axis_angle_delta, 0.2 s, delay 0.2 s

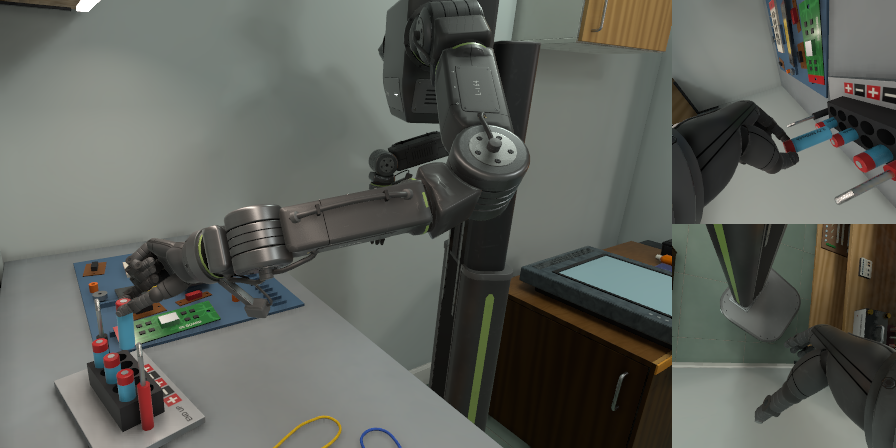R 86 -249 864, -5 -60 -80, 10 79 -60, 81, tips 13 -10 103, 18 89 104, 3 90 105, -11 90 102, -24 88 86. L 524 497 1007, 80 31 -51, -36 93 0, 6, tips 13 -26 104, 13 -52 106, 5 -37 55, -8 -36 50, -18 -34 44. Base. Camera 298 1018 1285, -6 -95 -31, -100 5 3

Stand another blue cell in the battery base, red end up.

right position: 0.0 0.0 0.0; thumb: 0.0 0.0 0.0
left position: 0.0 -0.1 -2.1; rotation: -0.67 0.75 0.00 0.6; gripper: 0.0; thumb: 0.1 -0.8 -0.2; index: 0.1 0.7 -0.2; middle: 0.0 -0.1 0.0; ring: 0.0 0.0 0.0; little: 0.0 0.0 0.0
base: 0.0 0.0 0.0
